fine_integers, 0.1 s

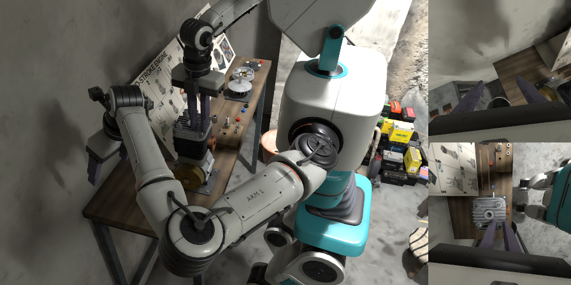R 361 99 253, 0 0 -100, -100 6 0, 21. L 509 318 230, 42 -7 -91, -18 -98 0, 93. Base. Camera 34 773 824, 29 -70 -65, -92 -39 0
36114,9944,25320,-21525,22827,-25,2118,50856,31776,22978,30194,-2674,6676,9279,0,0,0

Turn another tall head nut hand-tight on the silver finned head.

36052,9967,25270,-21586,22745,-31,2504,50843,31773,22989,30195,-2674,6677,9279,-4,-2,-2
